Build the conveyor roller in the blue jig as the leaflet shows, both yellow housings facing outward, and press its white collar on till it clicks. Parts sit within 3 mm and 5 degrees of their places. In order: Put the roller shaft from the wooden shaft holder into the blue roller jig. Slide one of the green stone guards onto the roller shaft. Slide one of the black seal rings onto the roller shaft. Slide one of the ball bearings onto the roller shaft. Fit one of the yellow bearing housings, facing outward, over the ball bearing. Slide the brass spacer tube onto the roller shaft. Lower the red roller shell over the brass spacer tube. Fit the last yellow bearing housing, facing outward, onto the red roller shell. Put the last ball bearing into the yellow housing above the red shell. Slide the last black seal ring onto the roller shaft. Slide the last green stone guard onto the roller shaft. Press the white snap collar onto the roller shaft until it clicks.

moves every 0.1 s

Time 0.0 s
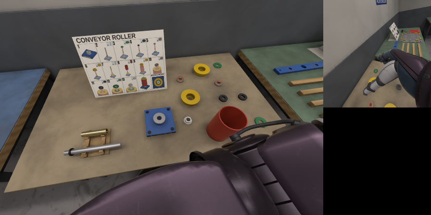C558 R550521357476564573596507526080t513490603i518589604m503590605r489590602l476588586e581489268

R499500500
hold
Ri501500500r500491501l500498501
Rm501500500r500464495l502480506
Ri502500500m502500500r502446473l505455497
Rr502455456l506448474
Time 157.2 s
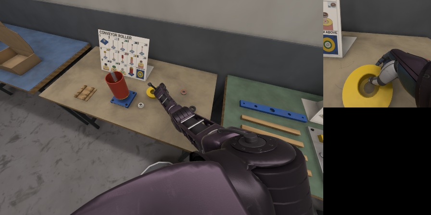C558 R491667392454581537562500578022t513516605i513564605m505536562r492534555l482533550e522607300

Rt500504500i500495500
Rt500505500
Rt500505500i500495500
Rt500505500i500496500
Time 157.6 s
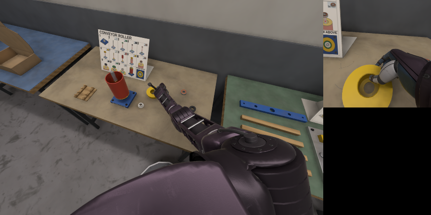C558 R491667392454581537562500578014t513521605i513559605m505536562r492534555l482533550e522607300

Rt500505500i500495500
Rt500506499i500494499
Rt501518494i502483495m500500498r500500498l500500498
Rt503528488i504473488m500500497
Rt504531486i506470486r500500497l501500498
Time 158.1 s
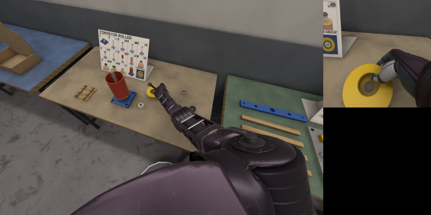C558 R491667392454581536562500578008t514525604i513556605m505536561r492534554l482533549e522607300

Rt503530486i505469485m500500497l501500498
Rt502531485i503469484m500500497r500500498
Rr500500498l500500498
Rm500500497r500500498l500500498
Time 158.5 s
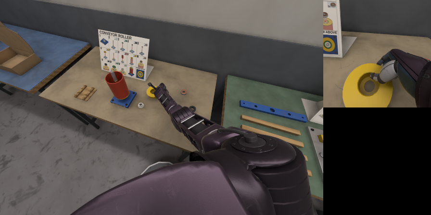C558 R491667392454581536562500578007t514526604i513555605m505536557r492534552l482533547e522607300

R500498499t502531484r500500498
R500488499
R498476499501499500500m500500498r500500498l500501498
R492464498501498500500
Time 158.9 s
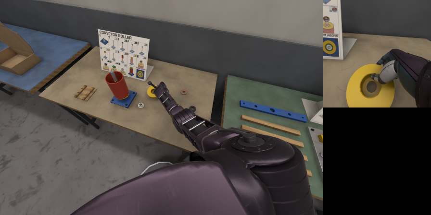C558 R491662392454581537562500578007t509526604i514555605m505536555r492534550l482533545e524609298

R486455498500496501500t507528487i504472487m500501498r500501498
R481450498499495501500t510530486i504471486l500501499e506498503
R479448498499495501500t511532484i505470484m500501499e510492511
R478448498499494501500i504470485r500501499l500501499e513486518
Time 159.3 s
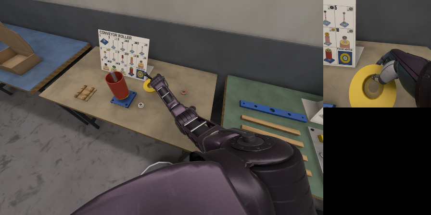C558 R485645392452581534558501582007t508526604i514554604m505537553r492534548l482535543e527609299

R477448498499494501500e513481523
R477447498499494501500e505481521
R478448498499494501500e496482517
R476447497499493501500e490480516
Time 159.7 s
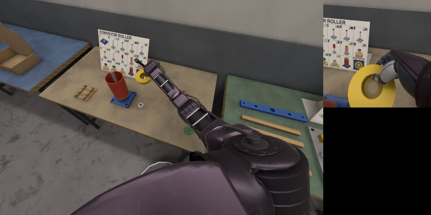C558 R475621391448580528550502587008t509525604i514554604m505538553r492535547l482535543e529602307

R474448497499493501500t511532484r499501500e491475519
R471453497499492502500e492471521
R466457497498489502500e493466522
R459465495498486502500e491463521
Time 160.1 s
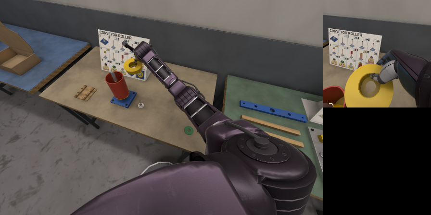C558 R462602390443580520539505592008t514525604i514554604m505538553r491536547l482535543e525590315

R453472494498483503500e488461519
R450479494498482503500e481462514
R450484494497482503500e473467506
R455495492498482503500
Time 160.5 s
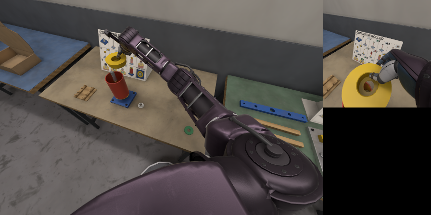C558 R442593387438578502515509599008t515525604i514554604m505538553r491536547l482535543e517575320

R461507489499483503500
R476516491499489502500t503533483i505471485
R490519495499495501500
R497514497
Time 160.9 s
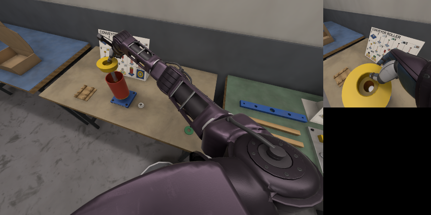C558 R431598384436577490497511599008t515525604i513554604m505538553r491536547l482535543e509573318

R499505498
hold
hold
hold
hold
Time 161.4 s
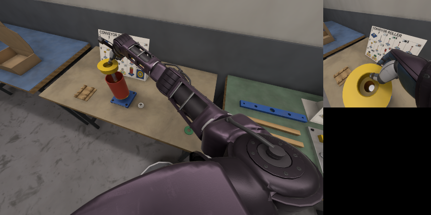C558 R431600384436576490497511599008t514525604i513554604m505538553r491536547l482535543e509573318

hold
R501505499502500498500
R501511500503500496500
R500512499
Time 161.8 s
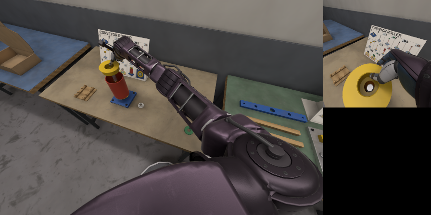C558 R431603384439579492497508600008t514525604i513554604m505538553r491536547l482535543e508574318

R499510498501500498500
R500508498
R500508499
R500510499
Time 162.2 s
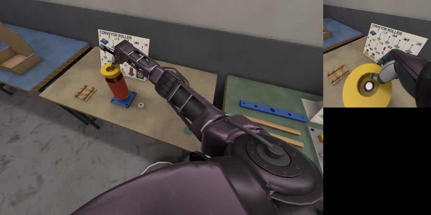C558 R431607384440579492498508600008t514525604i513554604m505538553r491536547l482535543e507575317

R500511498
R500512498
R500512498t504532483
R500512498
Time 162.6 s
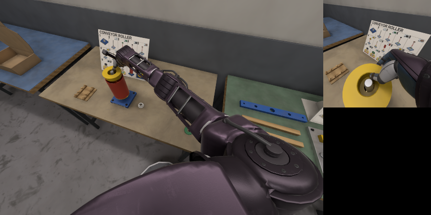C558 R431613384440579492497508600008t514525604i513554604m505538553r491536547l482535543e507577316

R500512499
R500512499
R500511498
R500507498
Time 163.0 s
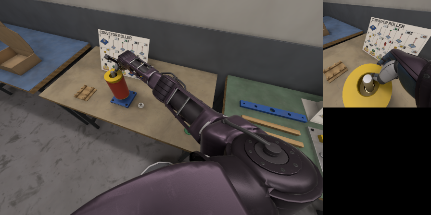C558 R431618384440579492497508600008t514525604i513554604m505538553r491536547l482535543e505578315

R500502499t503532484
hold
hold
Rt502526489i504477490
